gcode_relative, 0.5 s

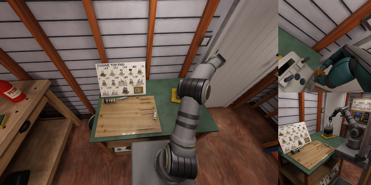R 565 -301 262, 0 0 -100, 96 -28 0, 5, tips 12 27 104, 13 51 105, 5 38 53. Base. Camera 17 153 745, 65 -4 -76, -6 -100 0

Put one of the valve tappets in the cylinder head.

G91 G1 X-0.3 Y-1.9 Z-7.2 A0.2 B0.2 C-0.6 S0.0
